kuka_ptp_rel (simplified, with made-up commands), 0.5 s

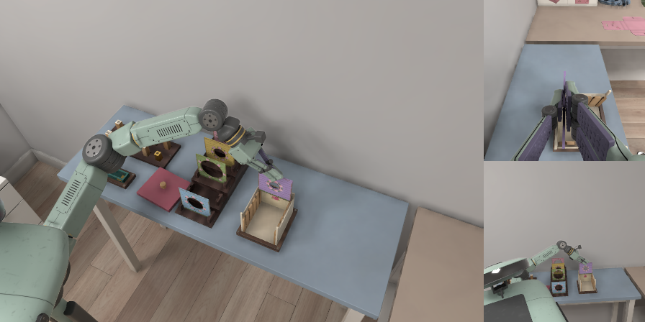R joints 16 108 74 69 59 65 23, 504 -630 1098, -29 -70 -66, -92 39 0, 3. Torso joints 582. Base. Camera -169 -607 1996, 62 7 -78, 6 -100 -4

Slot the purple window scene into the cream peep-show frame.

PTP_REL {A1 -3.09, A2 -3.38, A3 2.79, A4 8.09, A5 4.05, A6 -6.52, A7 -0.96}
GRIP(0.0)
